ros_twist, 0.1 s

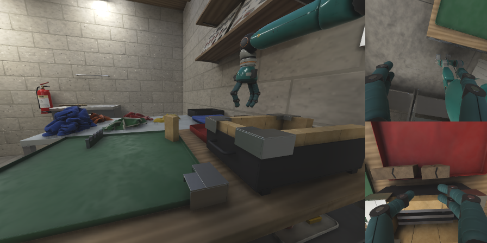R 554 -513 177, 0 0 -100, -20 -98 0, 47, tips 0 -33 145, 12 31 147, -12 31 147. L 301 364 303, 0 0 -100, 0 -100 0, 126, tips 0 75 145, 12 -74 147, -12 -74 147. Base. Head -26 12. Camera 187 -40 207, 88 -43 -20, -43 -90 0

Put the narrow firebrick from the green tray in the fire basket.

right_twist: {linear: {x: 0.000, y: 0.000, z: 0.000}, angular: {x: 0.00, y: 0.00, z: 0.00}}
right_gripper: {position: 0.047}
right_thumb: {thumb_x: 0.000, thumb_y: 0.000, thumb_z: 0.000}
right_index: {index_x: 0.000, index_y: 0.000, index_z: 0.000}
right_middle: {middle_x: 0.000, middle_y: 0.000, middle_z: 0.000}
left_twist: {linear: {x: 0.000, y: 0.000, z: 0.000}, angular: {x: 0.00, y: 0.00, z: 0.00}}
left_gripper: {position: 0.126}
left_thumb: {thumb_x: 0.000, thumb_y: 0.000, thumb_z: 0.000}
left_index: {index_x: 0.000, index_y: 0.000, index_z: 0.000}
left_middle: {middle_x: 0.000, middle_y: 0.000, middle_z: 0.000}
cmd_vel: {linear: {x: 0.001, y: 0.002}, angular: {z: 0.04}}
head: {pan: 0.00, tilt: 0.00}
